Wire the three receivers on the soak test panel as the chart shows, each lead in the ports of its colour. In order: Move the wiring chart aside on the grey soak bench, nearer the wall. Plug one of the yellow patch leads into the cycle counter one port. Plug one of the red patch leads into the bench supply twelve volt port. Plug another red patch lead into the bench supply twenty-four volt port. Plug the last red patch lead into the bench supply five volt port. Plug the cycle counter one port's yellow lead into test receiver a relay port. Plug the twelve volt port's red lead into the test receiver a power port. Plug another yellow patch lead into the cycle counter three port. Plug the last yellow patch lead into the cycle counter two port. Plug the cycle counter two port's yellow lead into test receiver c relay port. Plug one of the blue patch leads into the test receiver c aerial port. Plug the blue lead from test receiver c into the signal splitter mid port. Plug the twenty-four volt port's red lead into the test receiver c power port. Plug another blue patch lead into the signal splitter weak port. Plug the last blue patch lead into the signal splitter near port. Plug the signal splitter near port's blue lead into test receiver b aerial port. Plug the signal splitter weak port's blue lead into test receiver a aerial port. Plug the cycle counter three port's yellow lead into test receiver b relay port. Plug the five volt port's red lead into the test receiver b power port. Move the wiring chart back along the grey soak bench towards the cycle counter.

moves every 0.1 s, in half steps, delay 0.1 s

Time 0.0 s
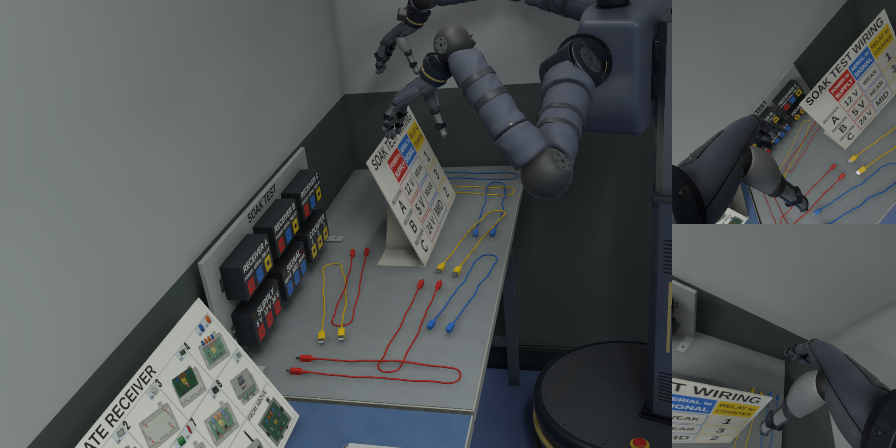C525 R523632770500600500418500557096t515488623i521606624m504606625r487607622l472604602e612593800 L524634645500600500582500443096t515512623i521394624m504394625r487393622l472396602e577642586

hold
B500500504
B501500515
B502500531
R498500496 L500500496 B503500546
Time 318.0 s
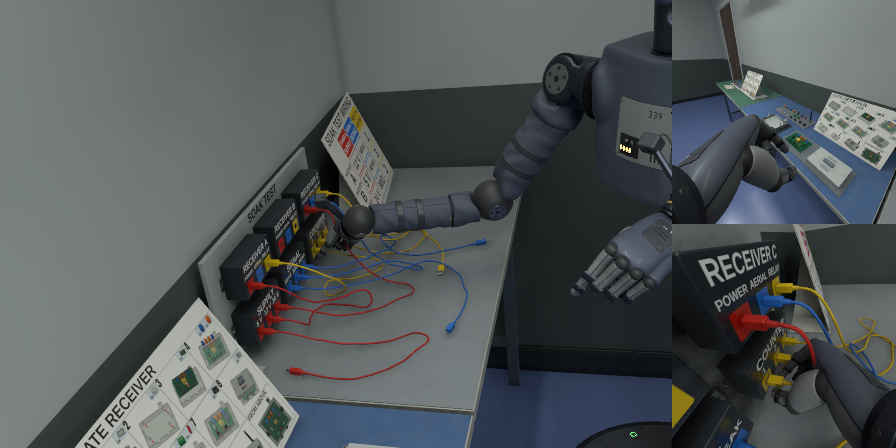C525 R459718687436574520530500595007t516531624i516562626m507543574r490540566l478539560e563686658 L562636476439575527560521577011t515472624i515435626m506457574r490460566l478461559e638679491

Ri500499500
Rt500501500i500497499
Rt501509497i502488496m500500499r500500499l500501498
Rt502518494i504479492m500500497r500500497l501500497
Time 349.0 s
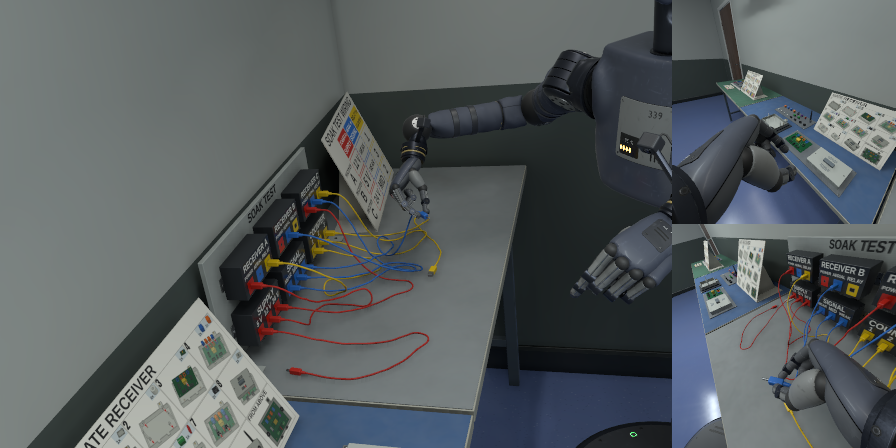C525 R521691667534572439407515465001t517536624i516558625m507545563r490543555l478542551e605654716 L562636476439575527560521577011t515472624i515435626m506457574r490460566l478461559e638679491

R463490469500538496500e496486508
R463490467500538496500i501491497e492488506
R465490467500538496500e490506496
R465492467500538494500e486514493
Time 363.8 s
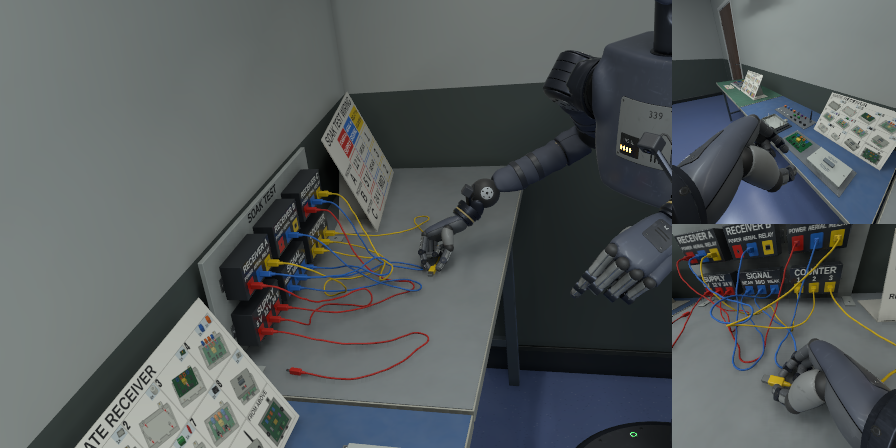C525 R526729668474574438407500538002t518535623i517560623m506543571r490540563l479539557e635668700 L562636476439575527560521577011t515472624i515435626m506457574r490460566l478461559e638679491

Rm500500497r500500497l501500498
Rt500518493m500500497r500500497l500500498
Rt500519492i503483493m500500497r500500497l500500498
Rm500500497l500500498
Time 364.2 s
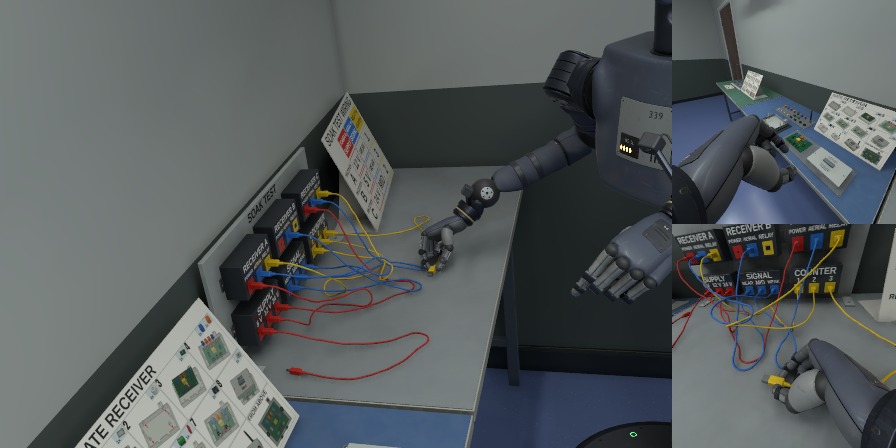C525 R526729668474574438407500538001t517535623i516559624m506544568r490540560l479539554e635668700 L562636476439575527560521577011t515472624i515435626m506457574r490460566l478461559e638679491

R500500500
R500486496t501519493m500500497r499501498l500501499
R498466490
R495438482500510500500t500512496i502489496m500501498l500501499
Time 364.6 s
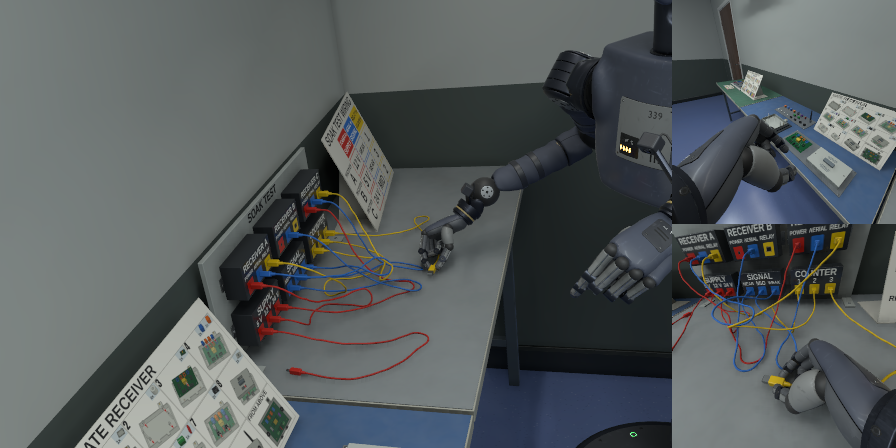C525 R526727668475574438407500538001t517535623i516559624m507544564r490540558l479540552e636669699 L562636476439575527560521577011t515472624i515435626m506457574r490460566l478461559e638679491

R493418476500522500500t500506499i501495499r500501499l500501499
R491414474500532500500m500501499e526564407
R485418473500536500500t500509497i501492497r500502499l500501499e505556420
R475424471500538500500t501511496i502488496e478550441
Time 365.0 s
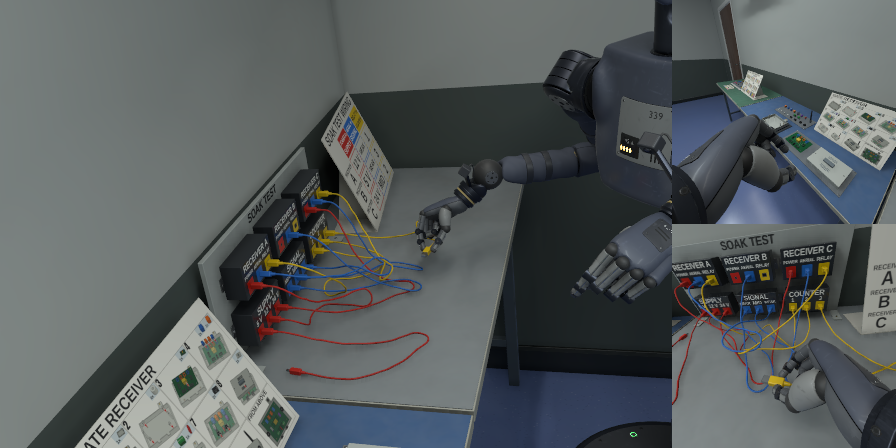C525 R524713664466574442414500550003t516535623i516561624m507545563r490541557l478541551e642678686 L562636476439575527560521577011t515472624i515435626m506457574r490460566l478461559e638679491

R465428467500538500500t501513495i502486495e452548458
R459434466500536500500t502516494i503484494r500501500e429548469
R453436464500536500500t502518493i503482493e407546472
R448440462500538500500t502519493e387544466
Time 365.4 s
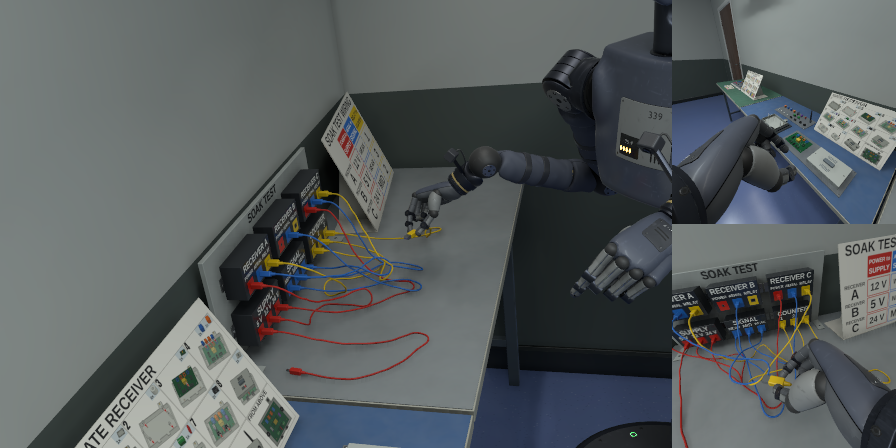C525 R517698657452574453431500572002t516535623i516560624m507545562r490543556l478542551e633688675 L562636476439575527560521577011t515472624i515435626m506457574r490460566l478461559e638679491

R446444460502538500500t502519493i503480492e374540451
R444444460502538500500e367534433
R444444462500536498500e365522423
R443446464500536498500t502516494i503483494e367508421
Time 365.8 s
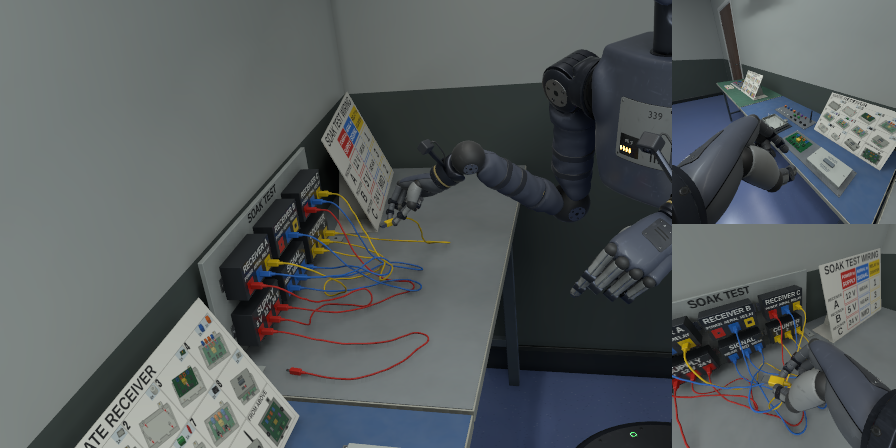C525 R504683649439574471457500590002t516536623i516560624m507545562r490543556l478542551e608697665 L562636476439575527560521577011t515472624i515435626m506457574r490460566l478461559e638679491

R439448470500538500500t502519493i503481493e373492425
R433452485500538500500t502517494i503483494
R428458503500536500500t501509497i502490496
R429470523500536500500t500506498i501492497
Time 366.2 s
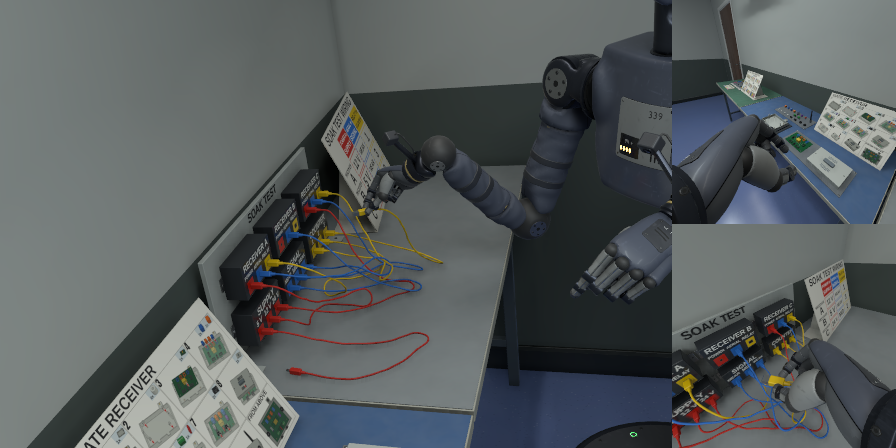C525 R490673645434574489483500599002t516536623i516560625m507545562r490543556l478542551e581696649 L562636476439575527560521577011t515472624i515435626m506457574r490460566l478461559e638679491

R429482539500536500500
R432498547500538500500t501507498
R436514549500538500500t501509497e451470464
R440532544500536500500t502512496i502489496e463474465
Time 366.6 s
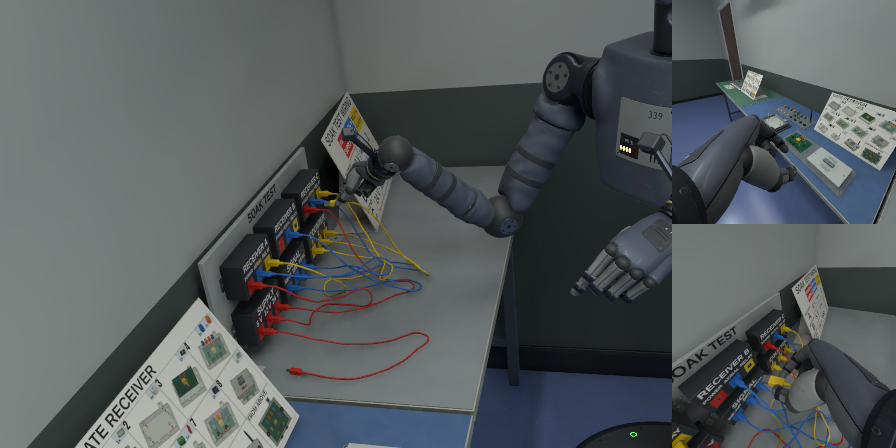C525 R475670654434574507511500599003t516534623i516560624m507545562r490543556l478542551e564689642 L562636476439575527560521577011t515472624i515435626m506457574r490460566l478461559e638679491

R445548536500534500500t501514495i502487495
R453554530502526502500t502516494i503484494
R463554527500516502500t502518493i503483493
R473548521t502520492i504481492
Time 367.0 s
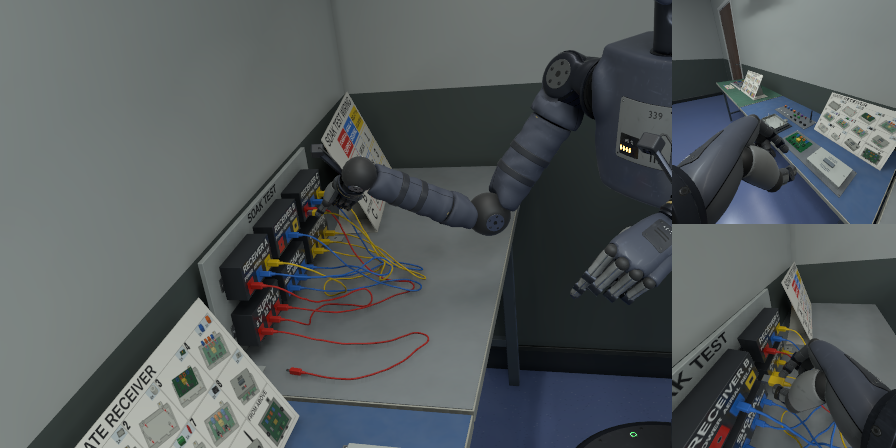C525 R464680662437574522533500595002t517535623i516560624m507545562r490543556l478542551e556683636 L562636476439575527560521577011t515472624i515435626m506457574r490460566l478461559e638679491

R479538517500502500500
R484526511i503480492
R490516506t501513496i499486495
R496508502t501506499i498492498
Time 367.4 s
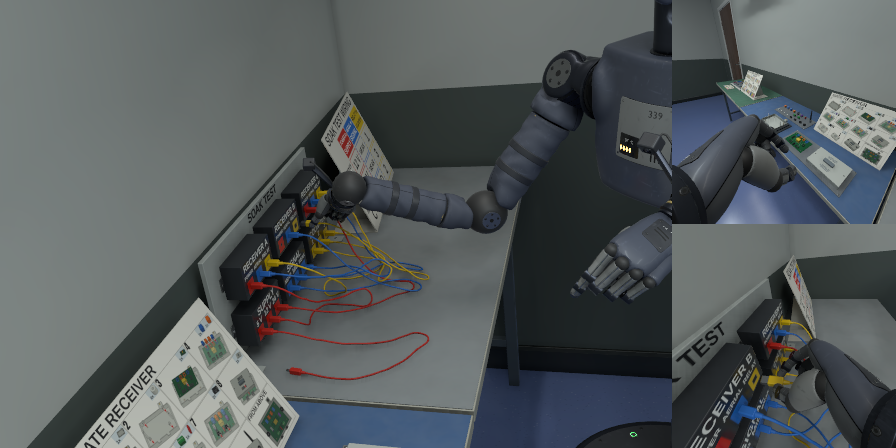C525 R459687665437574523535500594001t516536623i519560624m507545562r490543556l478542551e555682637 L562636476439575527560521577011t515472624i515435626m506457574r490460566l478461559e638679491

hold
hold
Rt502510497i501491497
R500500500
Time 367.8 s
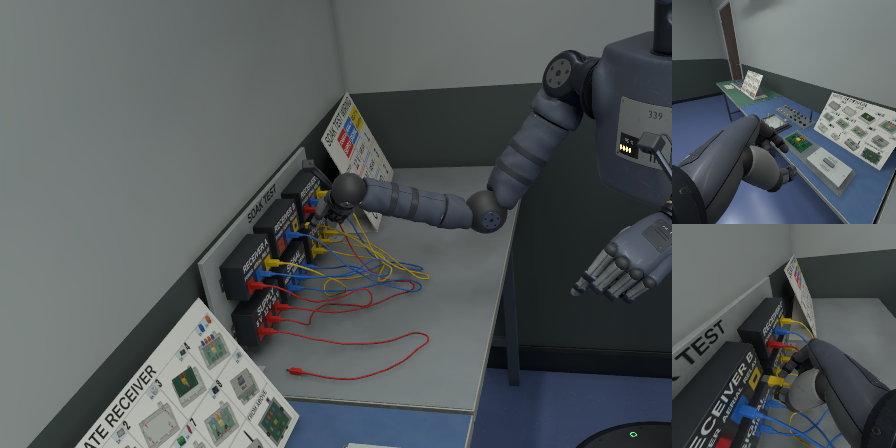C525 R459688665437574523534500594003t517534624i516560625m507545562r490543556l478542551e555682637 L562636476439575527560521577011t515472624i515435626m506457574r490460566l478461559e638679491

R492500502
R486500503
R486500503
R488500502
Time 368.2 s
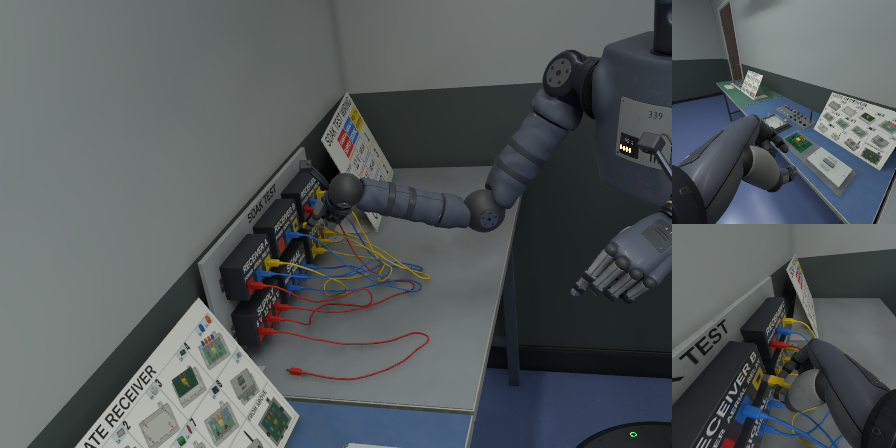C525 R457688665437574523534500594003t518534624i516560625m507545562r490543556l478542551e554681637 L562636476439575527560521577011t515472624i515435626m506457574r490460566l478461559e638679491

R490498502
R494498502
R494498502
R492500502t500513496i502488496
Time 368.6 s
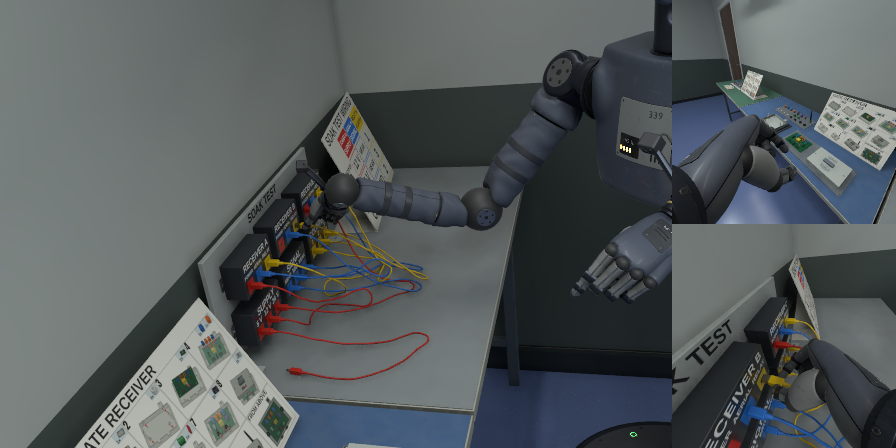C525 R455688666437574523534500594003t517534624i516560625m507545562r490543556l478542551e552680637 L562636476439575527560521577011t515472624i515435626m506457574r490460566l478461559e638679491

Rt501515495i502486495
Rt502517494i503484494
Rt503519493i503482493
Rt504521492i504480492
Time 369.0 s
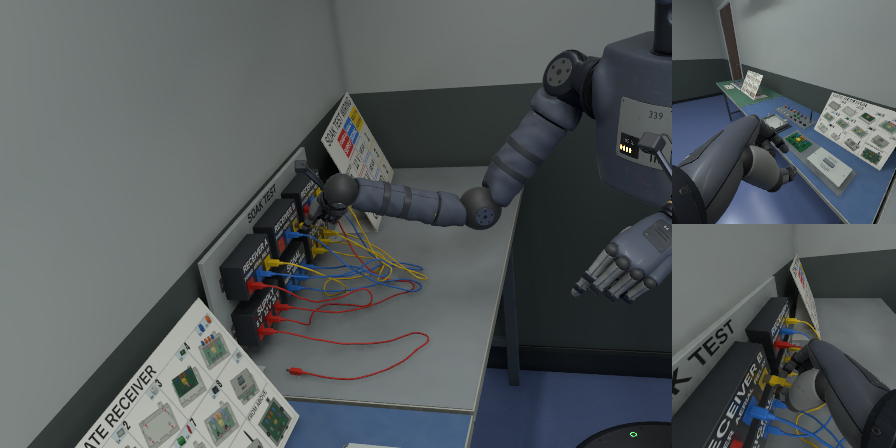C525 R455688666437574523534500594001t516535624i516559625m507545562r490543556l478542551e552680637 L562636476439575527560521577011t515472624i515435626m506457574r490460566l478461559e638679491

Rt504522492i504479491
hold
Rt504520492i501479491
hold
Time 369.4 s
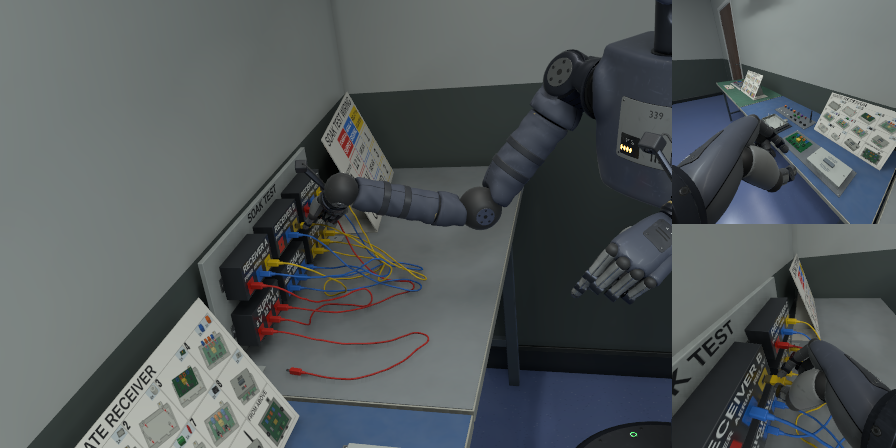C525 R455688666437574523535500594000t515538623i518558625m507545562r490543556l478542551e552680637 L562636476439575527560521577011t515472624i515435626m506457574r490460566l478461559e638679491

R498500500
R506500500
R512502498
R518502493t505515494i503483493
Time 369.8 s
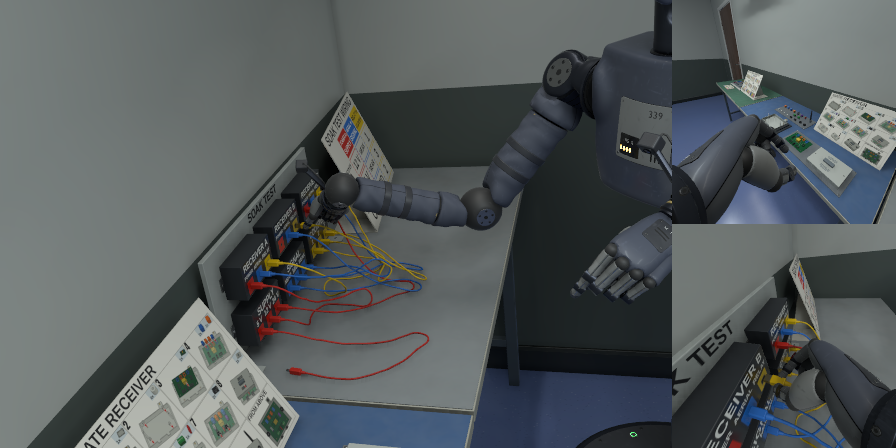C525 R456688666437574523534500594000t516537624i516559625m507545562r490543556l478542551e552680637 L562636476439575527560521577011t515472624i515435626m506457574r490460566l478461559e638679491

R518500493t503508498i501490497
Rt503508498i501491497
Rt501509497
hold
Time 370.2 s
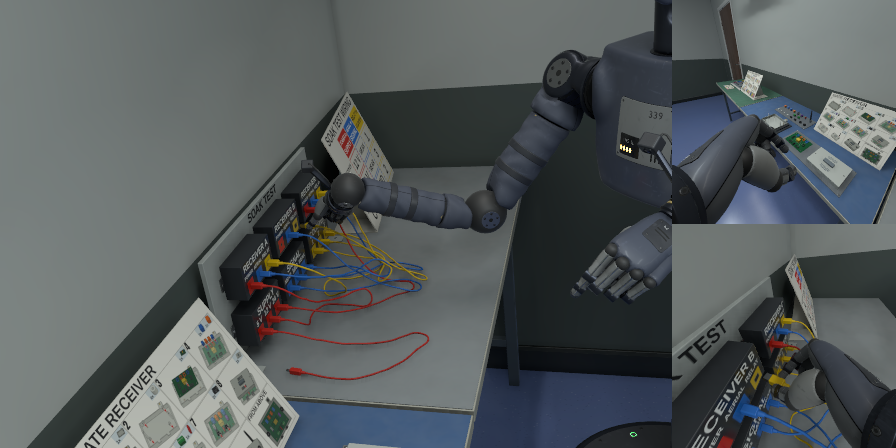C525 R458688665437574523534500594002t518535624i516560625m507545562r490543556l478542551e555682637 L562636476439575527560521577011t515472624i515435626m506457574r490460566l478461559e638679491

R500500500
hold
hold
hold
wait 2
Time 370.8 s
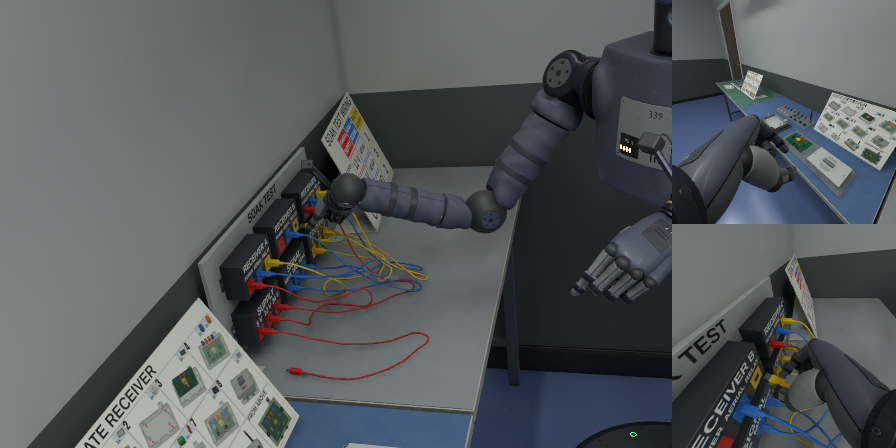C525 R458688665437574523534500594003t518535624i516560625m507545562r490543556l478542551e555682637 L562636476439575527560521577011t515472624i515435626m506457574r490460566l478461559e638679491

R500500502500494500500t499509497
R500498502500488500500
R500498504500480500500
R500500504500476500500
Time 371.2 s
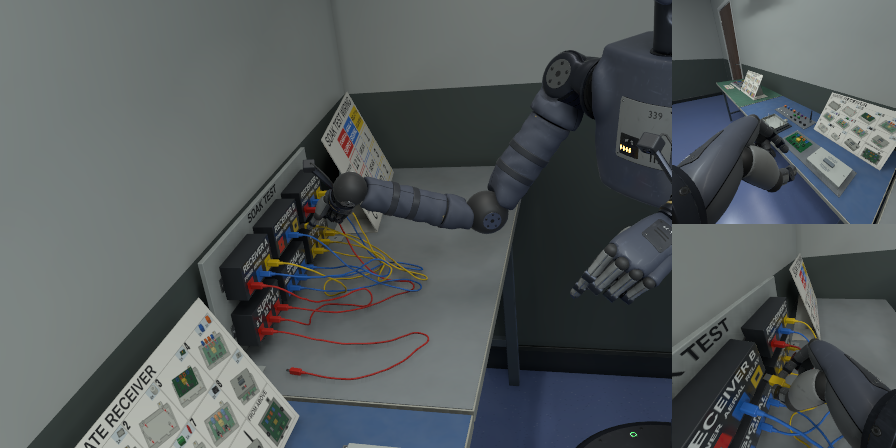C525 R458688665436574519529500596003t517534624i516560625m507545562r490543556l478542551e556683638 L562636476439575527560521577011t515472624i515435626m506457574r490460566l478461559e638679491

R500500504500480500500
R500498502500486500500
hold
hold
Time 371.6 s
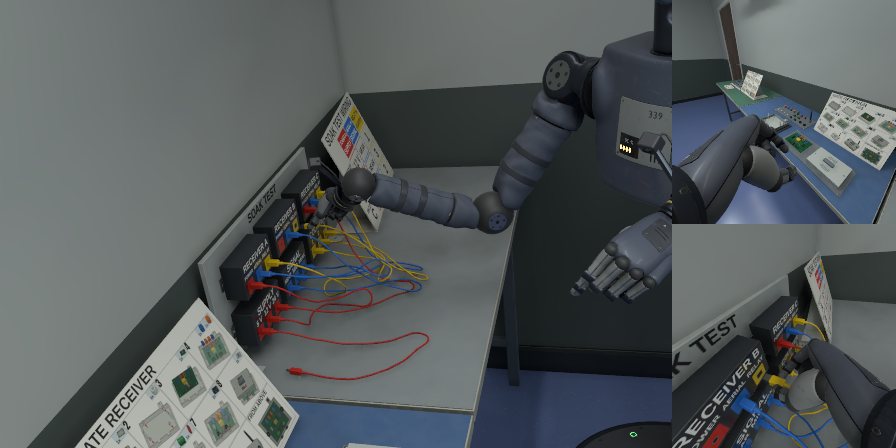C525 R458688665434574510516500599003t517534624i516560625m507545562r490543556l478542551e559686641 L562636476439575527560521577011t515472624i515435626m506457574r490460566l478461559e638679491

R494500502
R490498506e492496510
R488498506
R490500504
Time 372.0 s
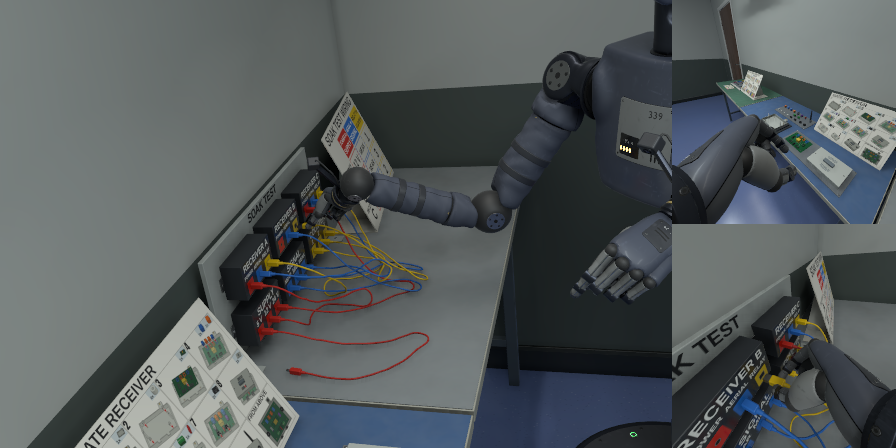C525 R457688666434574511516500599003t517534624i516560625m507545562r490543556l478542551e558685642 L562636476439575527560521577011t515472624i515435626m506457574r490460566l478461559e638679491

R492500502
R494500502
R494500502
R494500502
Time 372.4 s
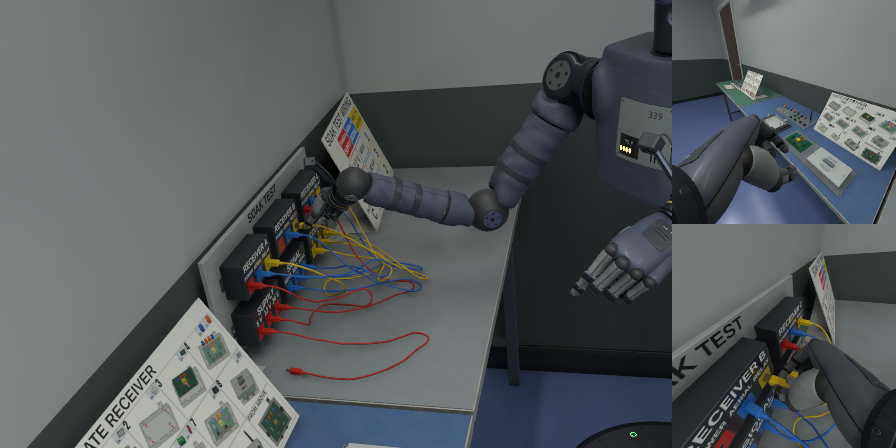C525 R455688667434574511516500599003t517534624i516560625m507545562r490543556l478542551e557684643 L562636476439575527560521577011t515472624i515435626m506457574r490460566l478461559e638679491

hold
R496500500t502512496i502488496
Rt503515495i503486495
Rt503517494i503483493
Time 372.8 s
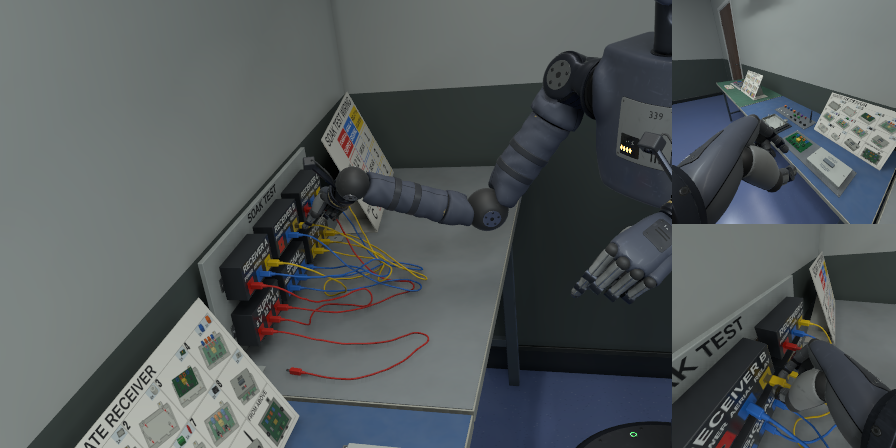C525 R455688667434574511516500599003t516534624i516560625m507545562r490543556l478542551e556684643 L562636476439575527560521577011t515472624i515435626m506457574r490460566l478461559e638679491

Rt503520493i503480492
R496502500t503522491i503478490
R494504500498502500500
R490504500498504500500
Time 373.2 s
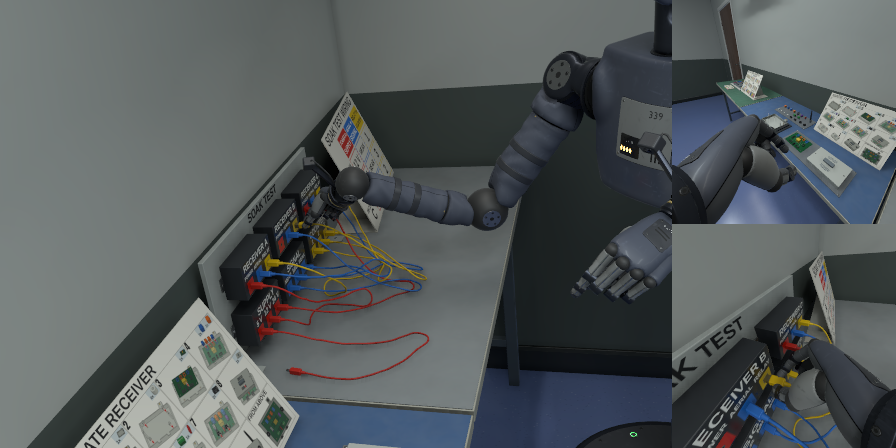C525 R455688667434575511516500599001t517535624i524559625m507545562r490543556l478542551e556684643 L562636476439575527560521577011t515472624i515435626m506457574r490460566l478461559e638679491

R486504497498504500500t501518493i492486494
R490502498500506500500i493494497
R494500500t501489506i492511505m500499512r500497510l501498509
R498498502500502502500t504492506i496507504
